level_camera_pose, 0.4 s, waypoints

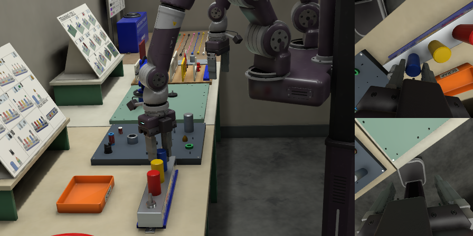R 127 493 1787, 0 100 0, 51 0 86, 94. L -81 570 1251, 0 100 0, -76 0 -65, 40. Base. Camera 648, -2 35 94, 100 6 0
R532623697500600500551500586094 L480643563500600500424500435040 B500500500

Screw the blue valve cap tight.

L480643563500600500424500434000
